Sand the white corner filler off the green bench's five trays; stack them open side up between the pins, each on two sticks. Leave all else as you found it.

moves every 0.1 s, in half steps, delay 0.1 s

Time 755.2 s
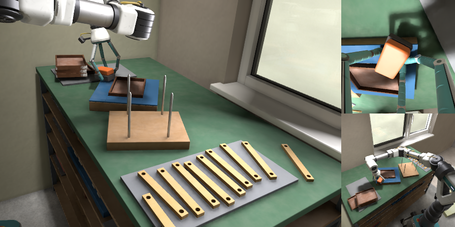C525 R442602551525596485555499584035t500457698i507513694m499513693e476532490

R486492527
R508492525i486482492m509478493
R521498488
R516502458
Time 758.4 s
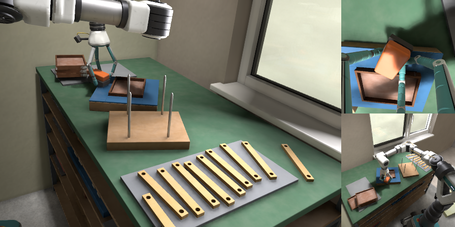C525 R438602535508600497543500590035t500457698i505514694m497514694e489526470

hold
R498498524493508489500
R497500553488516475500
R491502575483522465500
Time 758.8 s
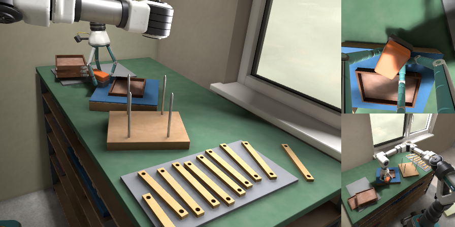C525 R438601536508600496544500590035t500457698i505514694m497514694e489526471

R493502579483522463500
R507498558488516473500
R525496532
R530500493
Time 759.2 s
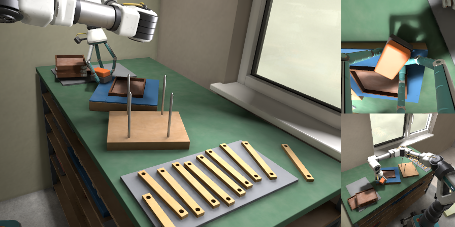C525 R439602547524596484554500584035t500457698i505514694m497514694e476533489

R521504466
R491502471
R471498485502500500500
R469494473507492511500
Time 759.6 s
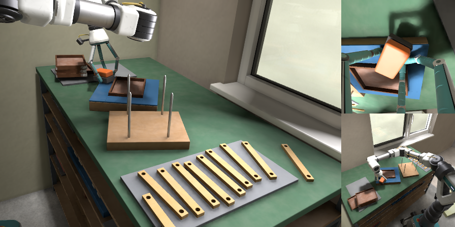C525 R441603546527595483555499584035t500457698i506513694m498513694e477533487

R481490447512484525500
R498488430517478533500
R504488433517478535500
R502490458512484525500
